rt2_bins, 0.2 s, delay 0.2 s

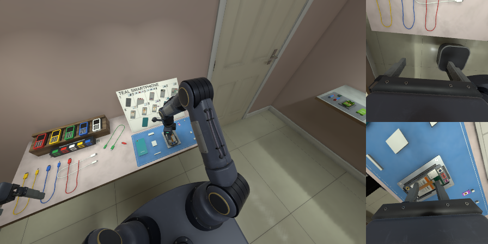R 512 -141 33, -2 0 -100, 88 -47 -2, 43. L 324 470 225, 0 0 -100, 0 -100 0, 110. Base. Head -24 50. Camera 43 -30 736, 59 -26 -76, -40 -92 0

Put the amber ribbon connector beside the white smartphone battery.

0 129 128 126 129 127 138 156 128 128 128 128 128 128 0 128 128 128 128 128
